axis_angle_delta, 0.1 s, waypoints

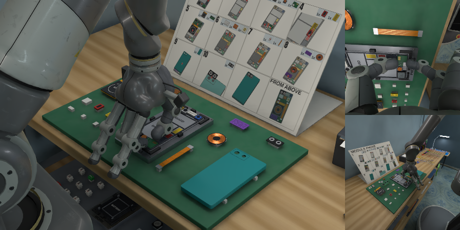R 449 197 33, 0 0 -100, -100 -9 0, 15, tips 0 -21 158, 30 119 162, 0 18 160, -30 118 163. Base. Camera -72 -533 692, 52 65 -55, 77 -63 -2

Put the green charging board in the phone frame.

position: 0.0 0.0 0.0; rotation: -0.09 -0.17 0.98 0.4; gripper: 2.1; thumb: 0.0 -0.3 0.0; index: 0.0 0.2 -0.1; middle: 0.0 0.2 0.0; ring: 0.0 0.0 -0.1
base: 0.0 0.0 0.1
